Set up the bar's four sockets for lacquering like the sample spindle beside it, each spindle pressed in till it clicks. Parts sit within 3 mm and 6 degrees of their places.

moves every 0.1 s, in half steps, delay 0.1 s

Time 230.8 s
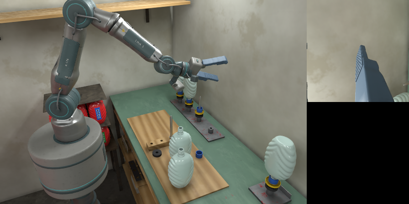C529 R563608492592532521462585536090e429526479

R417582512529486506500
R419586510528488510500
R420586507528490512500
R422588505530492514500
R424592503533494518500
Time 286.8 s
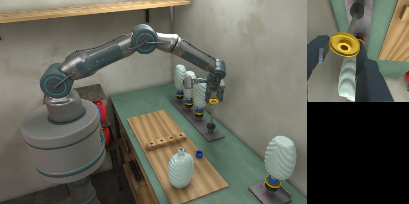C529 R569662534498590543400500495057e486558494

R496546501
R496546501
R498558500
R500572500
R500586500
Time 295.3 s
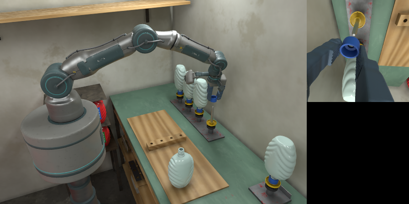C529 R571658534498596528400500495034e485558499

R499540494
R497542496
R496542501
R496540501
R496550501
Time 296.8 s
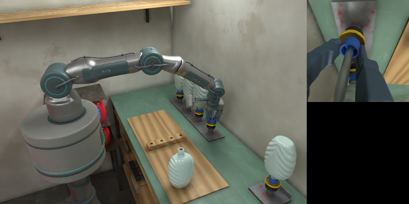C529 R571692534498596528400499495034e491583499

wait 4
R498496498500500500513
hold
hold
hold
R498496500
R496496499
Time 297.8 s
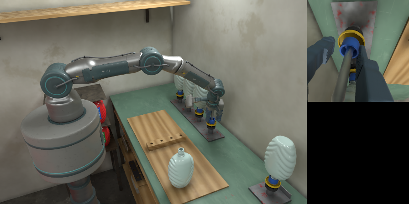C529 R571692534497596528400499495048e491583499

R495494497
R495486493
R495478491
R497462480
R498450470500502498500
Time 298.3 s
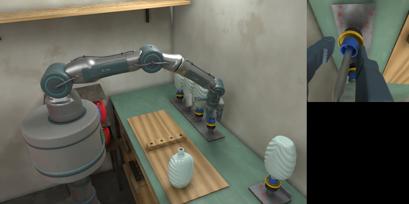C529 R571688531498596528400499495048e490578498

R492450455494504499500
R480464442488506498500
R467478422481510497500
R458486403475514493500
R452490392472514490500
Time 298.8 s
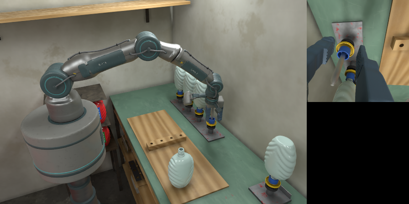C529 R565680511504599514400504504048e487560493

R450494390472512486500
R448494392473512484500
R445492395477510479509
R439492400482506476500
R432492405488504475518
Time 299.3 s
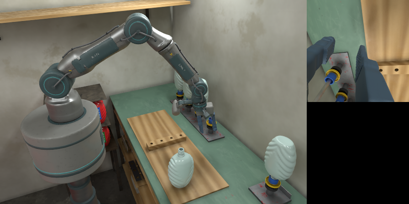C529 R551679484523597496403523509064e478541485

R422496420498504474500
R410498438509502477508
R415500459514500482500
R430500478516502488500
R438504493519502493500
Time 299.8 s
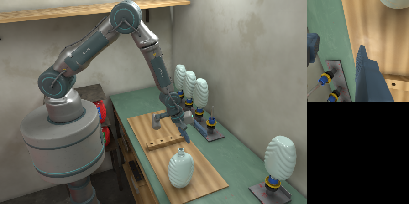C529 R533679473539592503409538514074e471531474

R433504497521502495508
R413504498532506495500
R395502499544510496508
R387498500554516496500
R391490497560522497500
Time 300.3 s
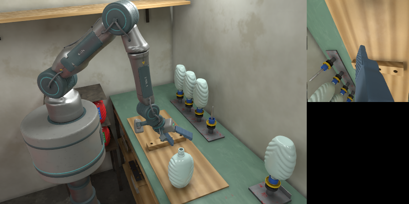C529 R510680472544585529412535532090e468530457

R404482491562526497500
R421474481564530497500
R438466464562534495500
R452462446561536489500
R465460424556536484500
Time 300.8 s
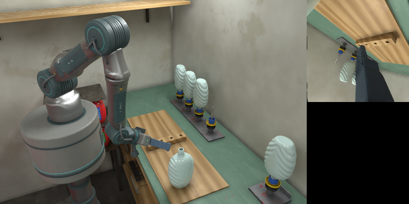C529 R490672464562554556430508571090e458540425

R475466407552534481500
R485478397542530480500
R492494400531524479500
R503512419518516483500
R510528442508510489500
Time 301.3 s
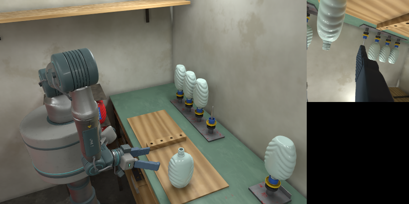C529 R487670441580527553446494584090e440556399

R516536467503506493500
R514534486
R510518497500502498500
hold
R498498500
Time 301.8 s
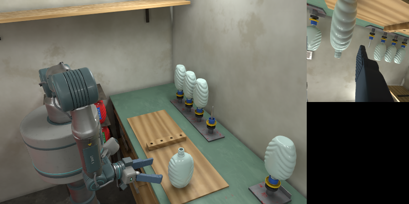C529 R490676438582524552447495585090e441565396

R496498501498500500500
R501500504
R512504514
R528510524
R549516531498500500500
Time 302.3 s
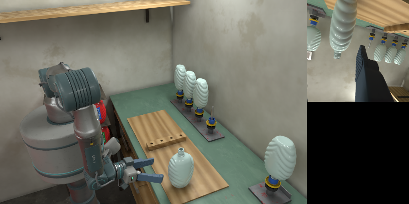C529 R494677441582525552447495585090e445566398

R565518533
R574518534
R571518532
R560514526
R547512520
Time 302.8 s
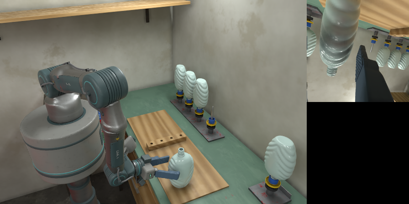C529 R511682448581525552447495585090e461571410

R532508514
R523504509500500498460
R512500502500500498460
R506498497500500500460
hold
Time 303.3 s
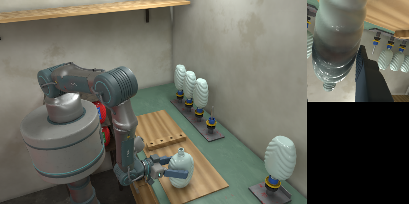C529 R517684449582525552447496585077e465573414

R498498500500500500460
R498498502500500500490
R498498502500500500490
R498498502500500500490
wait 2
R496476503
R499454504495498497500
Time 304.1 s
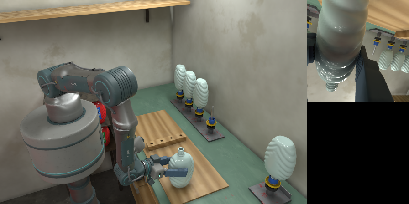C529 R517684449582525552448496585075e465571414

R510434511482494484500
R517426520466488473500
R529430530454482464500
R534438538450478459500
R536448541447478455500
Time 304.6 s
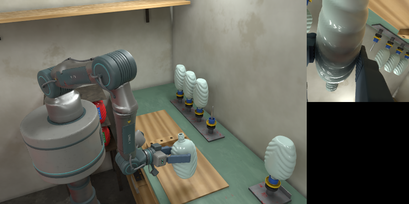C529 R522669454581523554442527577075e467558422

R536452541447480455500
R536454543447480453500
R539458545449482453500
R541460547451482450500
R541460549451482450500
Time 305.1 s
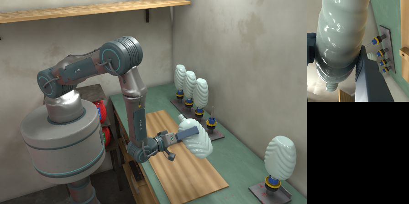C529 R534657466579515560456582537075e472553433

R542460551451484450500
R542460553450486448500
R542462555452486446500
R544462554454486446500
R544462556456486446500
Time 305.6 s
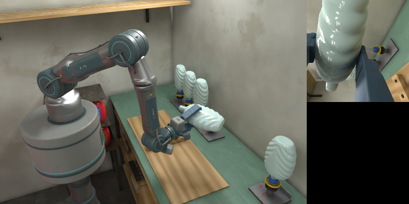C529 R545649478575508565493600497075e477551445

R547462558458488443500
R547462560459490441500
R549464564459492441500
R550466566461492441500
R550466568463494441500
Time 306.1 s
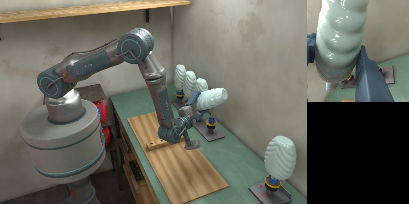C529 R558641494569497573543582462075e482553456

R553466571467494438500
R555466577469494436500
R558472583471496435500
R561480586475496439500
R559494589482496446500
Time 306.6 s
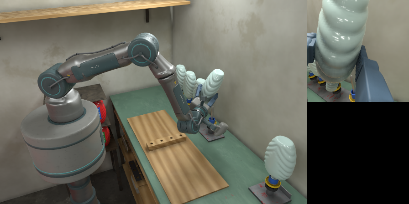C529 R575634516557482580582525448075e488564469

R554506583490496457500
R539518561494498475500
R524520539499500490500
R508512515
R501502504502500502500
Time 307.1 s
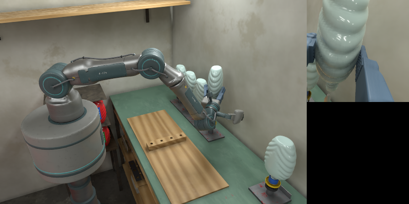C529 R585638529550475583586503450075e492580477

hold
hold
R494508503
R490518503501500504500
R490524503
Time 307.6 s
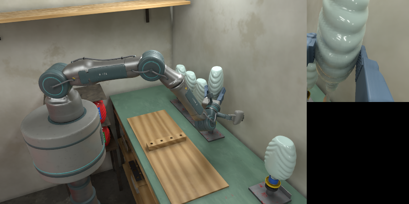C529 R585640530550475583586504450075e492581477

R494522501
R496526501
R496530501
R496540503
R496554501
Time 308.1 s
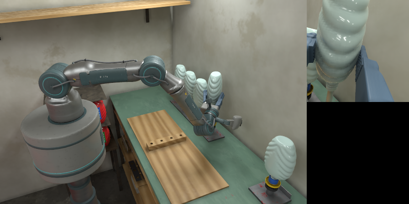C529 R584648530550475583586505450075e493589477

R496554501
R496548501
R496538501
R496528501
R496512501
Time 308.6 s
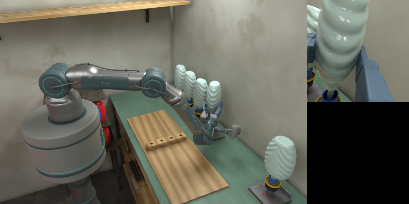C529 R584662530550475583586505450075e493602477

hold
hold
R498494500
R498496500
R498498500
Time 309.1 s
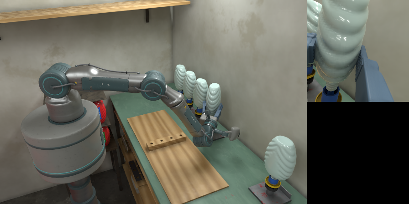C529 R584663530550476583586505450075e493603477

R498502500
R498504500
R498506500
R498506500
R496506501
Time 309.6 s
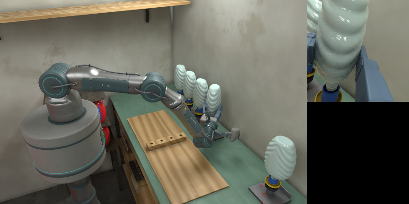C529 R584665530550476583586505450075e492606477

R496506501
R496506501
R498506500
R498506500
R496506501
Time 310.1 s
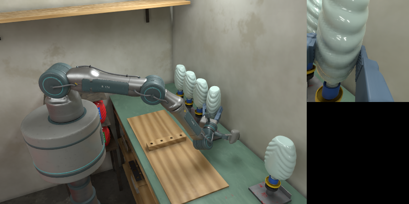C529 R584668530550476583586505450075e492609477

R496502501
hold
hold
R498496500500500500510
R498496500500500500508
hold
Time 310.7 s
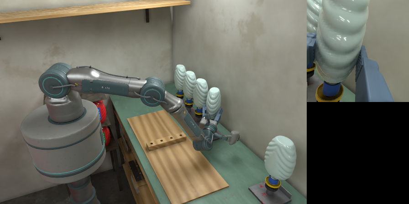C529 R584669530550476583586505450076e492610477

hold
hold
hold
R496498501
R497496496
R496492486
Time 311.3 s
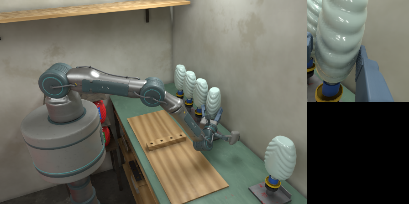C529 R584669529550476583586505450083e492610477

R492488475
R484484460
R476478445
R472476433
R472472429
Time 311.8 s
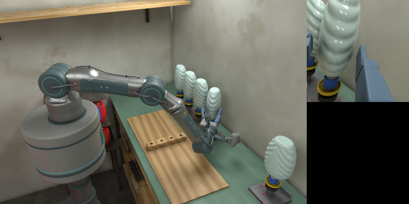C529 R581666519550476583586505449083e492603469

R478476432499502506500
R489476439499508520500
R503478451497516537500
R514482460495524549500
R520486467492530558500
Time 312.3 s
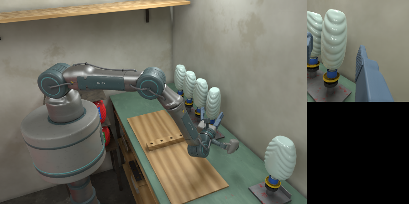C529 R579661504561487578579520442083e491584462

R520490471493532562500
R514488474495536561497
R510488474496538559500
R505482475498542557500
R500478474500544555500
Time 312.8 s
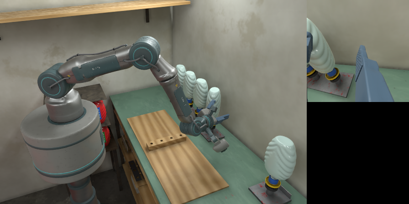C529 R584659496579528555537550422080e485555467

R493472477501548552500
R489466477503550550500
R486460484507552548500
R484454490508554543497
R480452499510556541496
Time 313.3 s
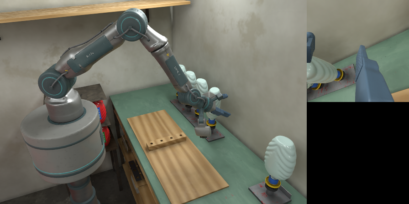C529 R583651489576562522476557421080e473533478

R475448508514558538500
R473448520516560538500
R470450533517558536500
R468454547517556536500
R468456559519556536500
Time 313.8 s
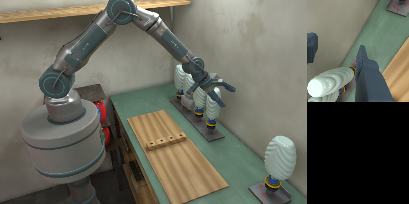C529 R576638493555583496424548456076e465524489

R466456575519556538500
R466460588519556538500
R468468600520554540500
R473476611520550540500
R482488612517542536500
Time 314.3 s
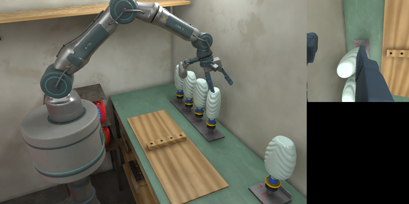C529 R568628517517598493403518513076e469531499

R488506603514534530500
R495522577511524521500
R499532551508512511500
R500526526505504503500
R497512510
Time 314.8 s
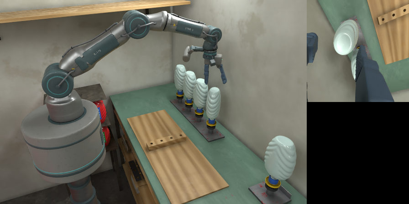C529 R567633534500600499406500533076e478547507

hold
R498498498
hold
hold
hold
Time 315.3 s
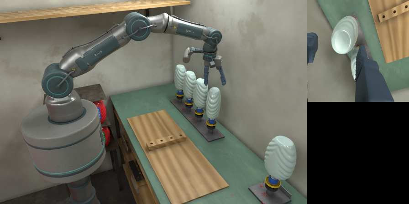C529 R567634535500600500406500533076e478547507

R498498498
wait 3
R498512498500502500500
R500530498500504500500
R500546498
R500548498
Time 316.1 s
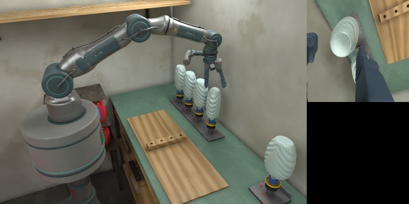C529 R568640535500600500406500534076e479549507

R498542498
R498528498500500500460
R500514498500500498460
R504504497500500498460
R502498498500500500460
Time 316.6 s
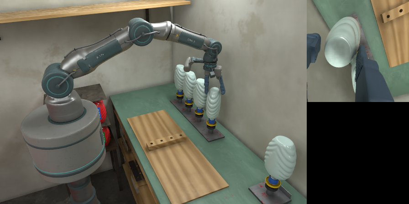C529 R568647534500600500406500534062e481553507

R500496498500500500490
R498498498500500500490
R498498500500500498490
hold
hold
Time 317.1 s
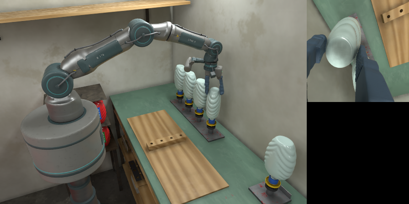C529 R569647534500600500406500534062e481553507

hold
R497498496500494500500
R495498495500486498500
R495498493500476498500
R495498491500470498500
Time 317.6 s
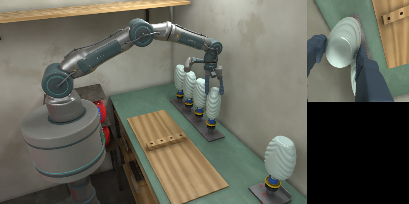C529 R568647534500600500403500525062e481553507

R496496488500468500500
R496496488500468498500
R497498490500468498500
R497498490500468498500
R499496490500468498500
